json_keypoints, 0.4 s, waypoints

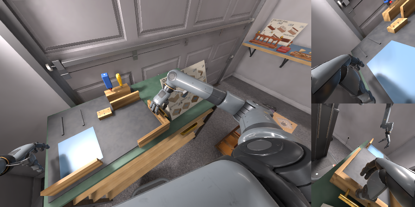R 488 -186 120, 0 1 -100, -28 96 0, 40, tips 17 19 124, 26 75 125, 6 75 125, -15 75 121. L 421 431 102, -4 2 -100, -99 -17 3, 90, tips 17 6 124, 28 -100 125, 6 -100 125, -17 -100 121. Base. Camera 124 -26 634, 62 -22 -75, -33 -94 0
{"right": {"points": [487.8, -187.0, 240.3, 496.4, -215.0, 120.1, 479.6, -157.7, 120.4], "thumb": [16.7, 18.7, 123.6], "index": [26.1, 75.3, 124.9], "middle": [5.6, 74.7, 125.1], "ring": [-15.1, 75.4, 121.0]}, "left": {"points": [425.3, 428.4, 222.1, 366.6, 422.3, 104.2, 474.6, 440.5, 100.4], "thumb": [16.8, 6.4, 123.8], "index": [28.4, -99.7, 124.9], "middle": [5.6, -99.6, 124.9], "ring": [-17.4, -100.1, 121.4]}, "base": [0.0, 0.0, 0.000]}

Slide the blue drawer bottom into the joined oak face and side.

{"right": {"points": [487.7, -186.8, 240.5, 496.3, -215.1, 120.5, 479.6, -158.0, 120.6], "thumb": [16.8, 18.9, 123.7], "index": [25.9, 75.4, 124.9], "middle": [5.6, 74.8, 125.1], "ring": [-15.0, 75.5, 121.0]}, "left": {"points": [412.4, 430.5, 180.6, 362.5, 411.0, 60.1, 464.6, 451.0, 61.2], "thumb": [17.0, 6.1, 123.7], "index": [28.0, -99.4, 124.9], "middle": [5.6, -99.8, 124.9], "ring": [-17.5, -100.3, 121.4]}, "base": [0.0, 0.0, -0.001]}
